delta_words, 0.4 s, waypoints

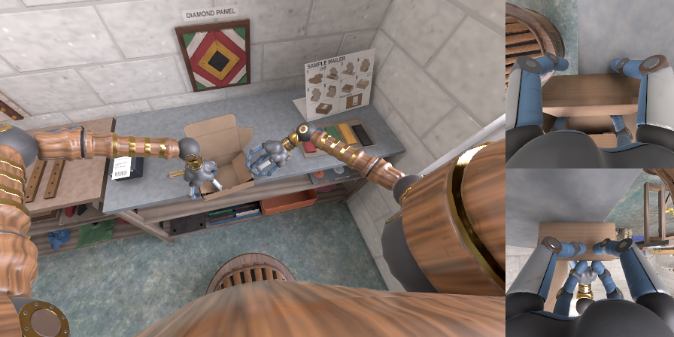R -2 802 471, -77 57 -28, -13 -58 -80, 29, tips 0 -23 176, 21 0 176, -6 26 177, -25 6 177. L -221 854 415, 1 100 1, -88 0 47, 107, tips 0 64 179, 64 0 179, -1 -62 178, -64 -2 179. Base. Camera 1694, 0 86 51, 100 0 0

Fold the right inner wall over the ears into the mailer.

R left 1 down 11 near 1 tipright 1 close 14t500500500i500500500m506496499r504495499 L left 4 down 11 near 2 tipnear 1 tipleft 3 open 5t500501500i500500500m502496502r505504501 B500500500
